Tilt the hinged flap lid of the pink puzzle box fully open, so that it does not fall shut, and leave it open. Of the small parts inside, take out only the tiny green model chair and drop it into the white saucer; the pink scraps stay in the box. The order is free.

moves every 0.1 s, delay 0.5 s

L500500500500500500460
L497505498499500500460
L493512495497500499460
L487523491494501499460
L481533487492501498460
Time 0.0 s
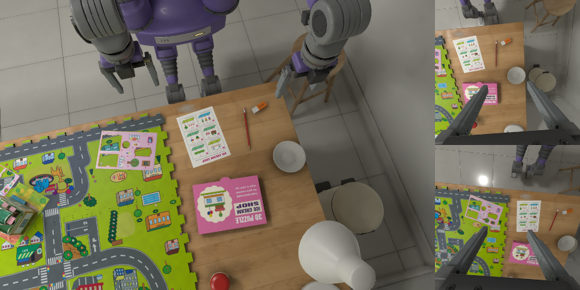C573 R450655335500600500597500524080e420596434 L548651330500600500597500524080e516607426

L478539484490501498466
L476541483489502498500
L476541483489502498500
L476541483489501498500
L476541483489501498500
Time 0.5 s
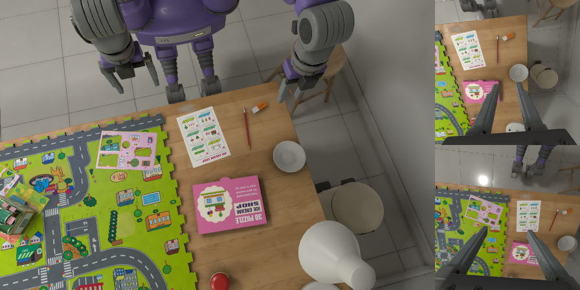C573 R449655335500600500597500524080e420596434 L543661326502600492597500524020e513604431

L476541484490501498500
L477541484490501498500
L476541483489501498500
L476541483489502498500
L476540483490502498500
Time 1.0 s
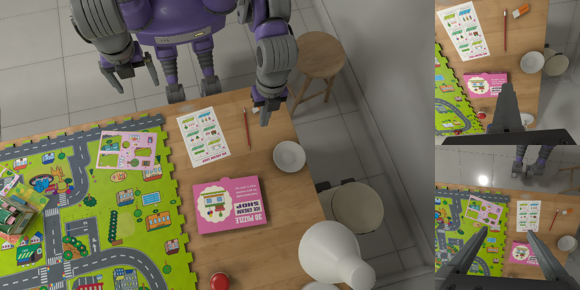C573 R449655335500600500597500524080e420596434 L530683317505596472598501521000e509602435

L476540483490501498500
L476540484489501498500
L478538485490501498500
L480533487492501499500
L485524490494501499500
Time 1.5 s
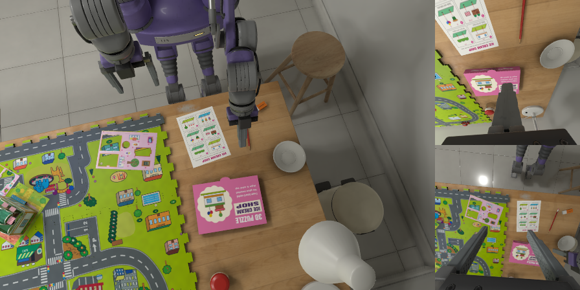C573 R449655335500600500597500524080e420596435 L517706308508588453598500518000e507605429

L492514495496501499500
L496506498
hold
hold
L501502500
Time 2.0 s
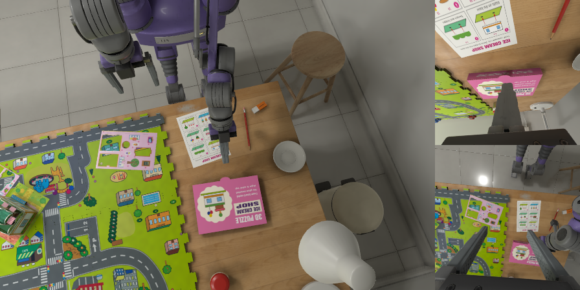C573 R449656335500600500597500524080e420596435 L505725300510578438599500517000e504613416

L501512497498500500500
L501524493495500499500
L502531490493500499500
L502531489494500499500
L502522489496500499500
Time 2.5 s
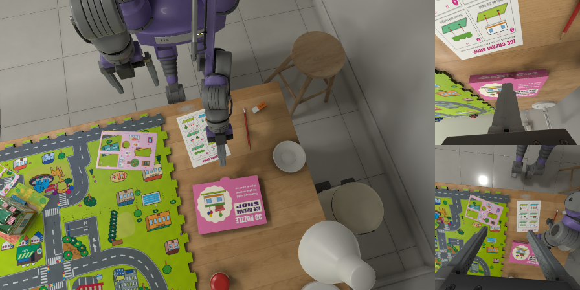C573 R449655335500600500597500524080e420596435 L505727299510577438599500516000e504614414

L502511488
L502504488
L502499489
L501490492
L500481496
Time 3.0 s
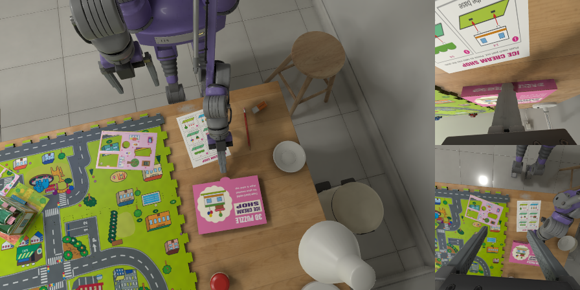C573 R450656335500600500597500524080e420596435 L506740295511571431599500516000e503624403

L500470497
L501461493
L502455486
L503453480499500500500
L505455473498500500500
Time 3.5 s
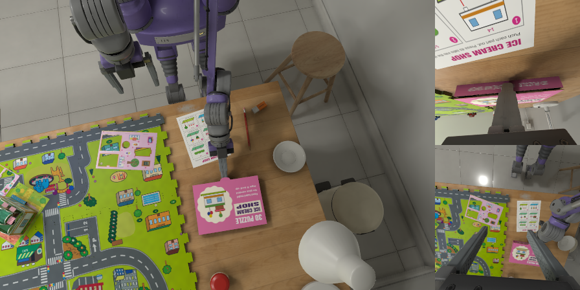C573 R450656335500600500597500524080e420596434 L507737290512571431599500516000e504624403

L506459467496500500500
L507464460492500499500
L507469455489500498500
L508476451487500498500
L508483449486500498500
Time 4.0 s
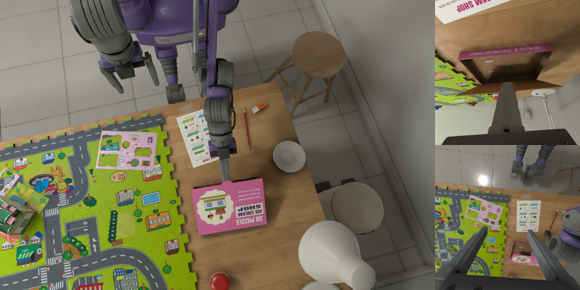C573 R449655335500600500597500524080e420596434 L508713281511571430599500516000e504616411

L509491447486500498500
L508497447487500498500
L508505450488500498500
L507510455488500498500
L506512463490500498500
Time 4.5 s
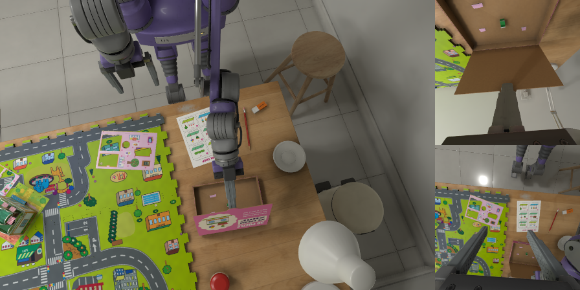C573 R449655335500600500597500524080e420596435 L512698257513556418599500516000e505624403

L505512471492500498500
L504511479494500499500
L503510484495500499500
L501506491
L500502497
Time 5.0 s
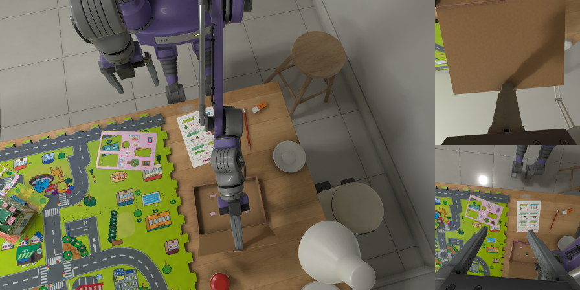C573 R450656335500600500597500524080e420596435 L516700231515538409599500516000e506649388

hold
hold
L499504506504500501500
L498509513508500502530
L497513521512500502500
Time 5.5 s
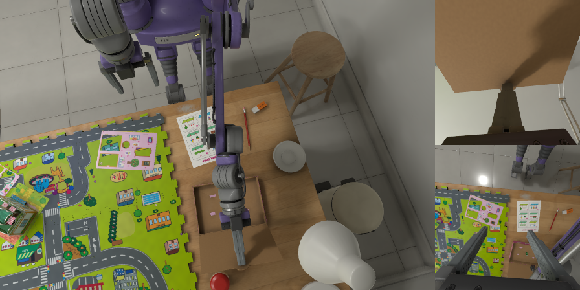C573 R450655335500600500597500524080e420596435 L517704224515531406599500516000e506662384

L496517527516500502500
L495519531519500503500
L494519532519500503500
L494518532519500503500
L495519531519500503500
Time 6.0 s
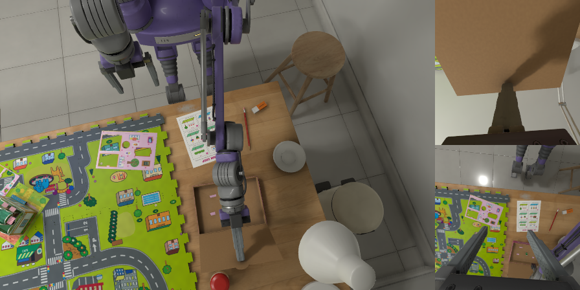C573 R449655335500600500597500524080e420596434 L516709231515544411599500516012e506656386

L496519531520500504500
L495518532520500503500
L495517533519500503500
L495517532518500503500
L496516530518500503500
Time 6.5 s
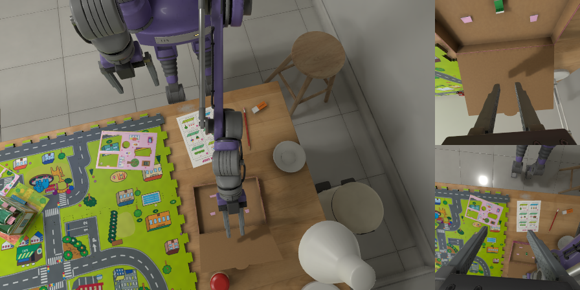C573 R449655335500600500597500524080e420596434 L514718246512569429599500516030e505645390

L496514527516500503500
L497510519511500502500
L499506511507500501500
L499503505
L500501501
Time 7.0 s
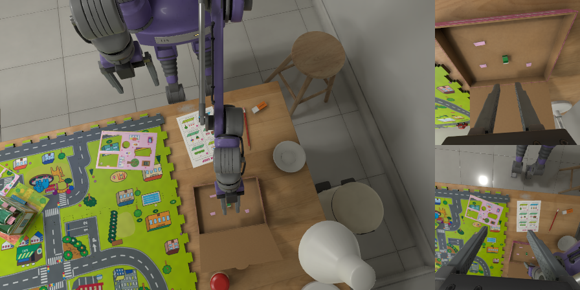C573 R449655335500600500597500524080e420596434 L511727264507590457599500516030e506644391

hold
hold
L501509495500497500500
L501517491500495500500
L501519492500495500500
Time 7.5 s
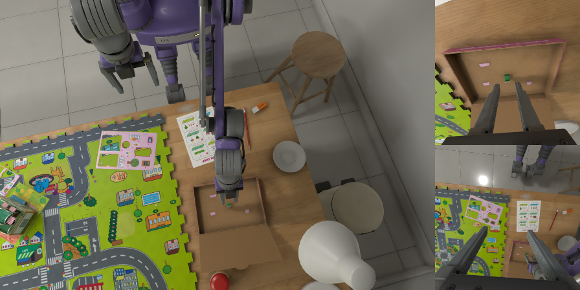C573 R449655335500600500597500524080e420596434 L510730269505595468599500516030e506645390

L501518496
L500516499500499500500
L500513500
L500508500
hold
hold
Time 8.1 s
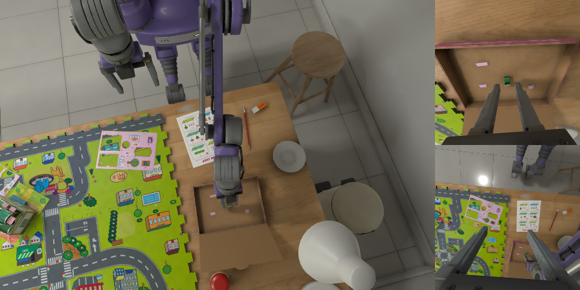C573 R450656335500600500597500524080e420596435 L510738266507595468598500522030e505653387

L500499500500500500480
hold
hold
hold
hold
L500500500500500500497
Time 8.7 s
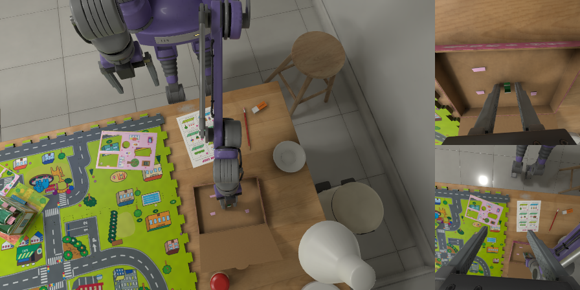C573 R449655335500600500597500524080e420596434 L510741266507595468597500522030e505655386

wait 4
L500488500
L502475501
L508469506
L517470513
L528481522
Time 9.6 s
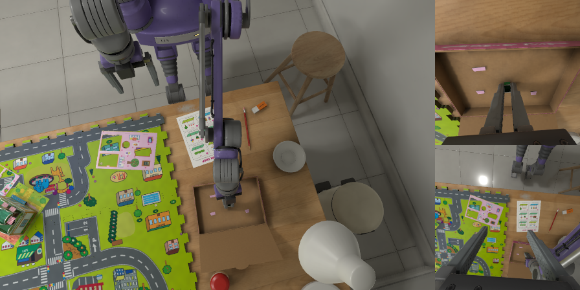C573 R449655335500600500597500524080e420596434 L510741266507595468597500522012e505655386

L536493529
L540499532
L541500533
L541500533
L541500532
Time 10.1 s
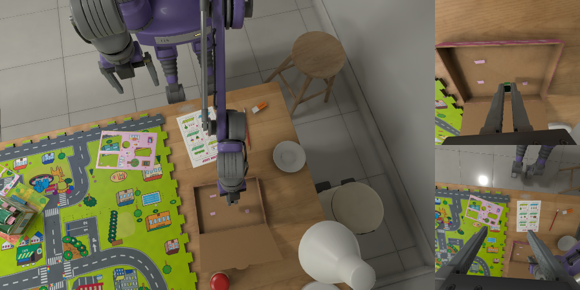C573 R449655335500600500597500524080e420596434 L516728270507595468597500522012e508642392

L541501532
L541501532
L540500532
L540501532
L536505529
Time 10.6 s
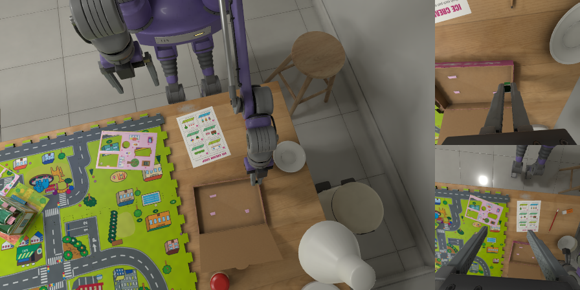C573 R449655335500600500597500524080e420596434 L537728288507594468597500522012e517628402

L530509524
L518515514
L507518505
L501512501
hold
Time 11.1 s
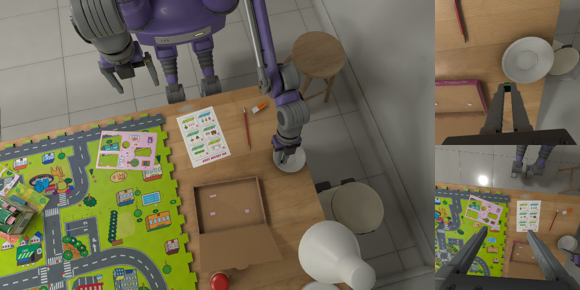C573 R449655335500600500597500524080e420596434 L561729306507594468597500522012e524621410

hold
hold
L500506499
L500512499
L500513499
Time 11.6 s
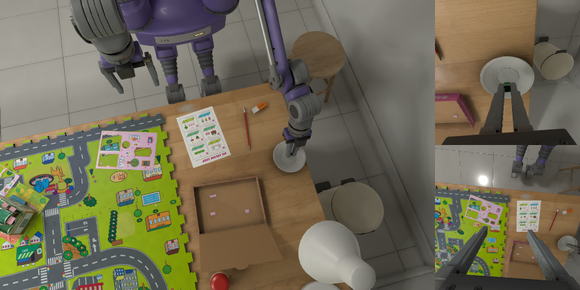C573 R450656335500600500597500524080e420596434 L566735310507595468597500522012e526623410

L501511500500500500518
L501507500
hold
hold
hold
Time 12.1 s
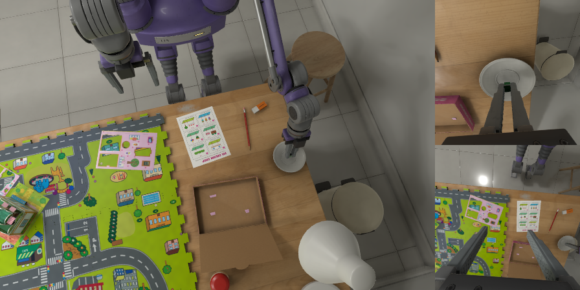C573 R450656335500600500597500524080e420596435 L566739310507595468597500522012e527625408

hold
L499490503
L498479507500500500540
L497470511500500500540
L497464513500500500540
L497461513500500500533
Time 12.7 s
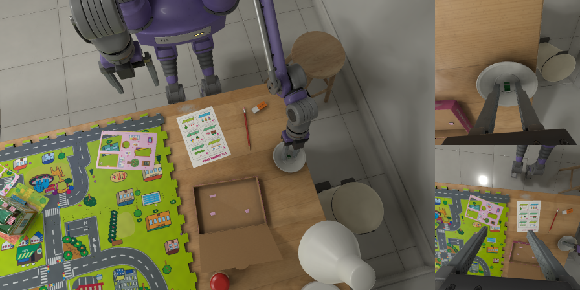C573 R449655335500600500597500524080e420596434 L566740310507595468597500522030e527626407

L497462512
L498470510
L499480507
L500490503
hold
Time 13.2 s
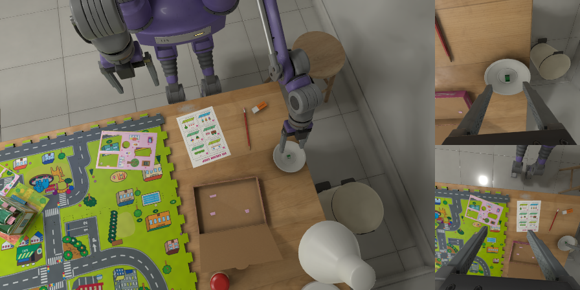C573 R449655335500600500597500524080e420596434 L565724316507595468597500522076e524615417

hold
hold
hold
hold
hold
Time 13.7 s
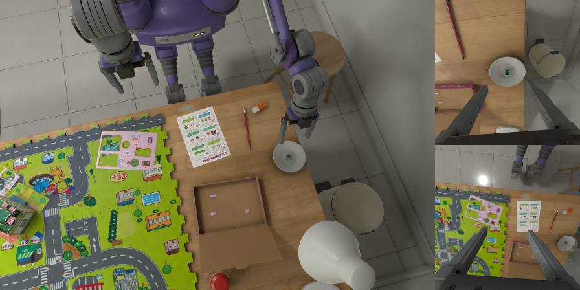C573 R449655335500600500597500524080e420596434 L564714319507595468597500522080e521610423

hold
hold
hold
hold
hold
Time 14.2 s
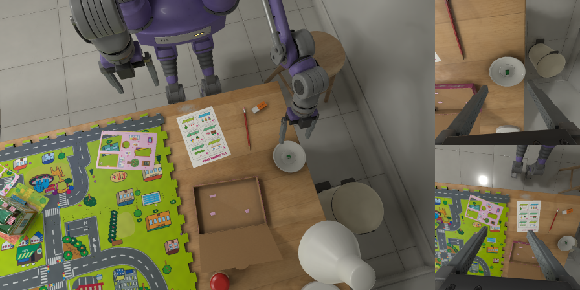C573 R449655335500600500597500524080e420596434 L564714319507595468597500522080e521610423

hold
hold
hold
hold
hold
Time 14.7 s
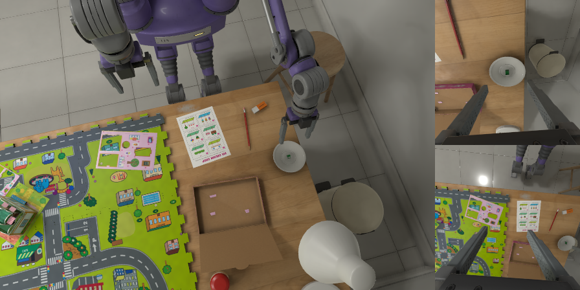C573 R449655335500600500597500524080e420596434 L564714319507595468597500522080e521610423

done
